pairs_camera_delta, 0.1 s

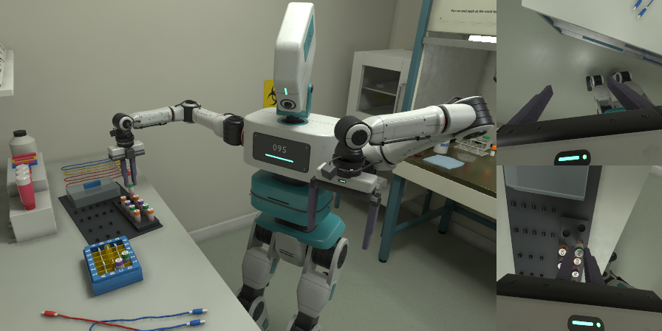R -482 71 1458, -2 92 40, 78 -24 58, 20. L 219 165 871, -2 91 41, -83 -24 50, 128. Base. Camera 781, 2 -91 -41

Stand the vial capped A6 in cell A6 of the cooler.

R: position x=+0 y=-28 z=-39 rotation rx=+0.1 ry=+0.1 rz=-0.1 grip=-20 | L: position x=+0 y=+0 z=+0 | base forward=+0 left=+0 turn_left=+0.0
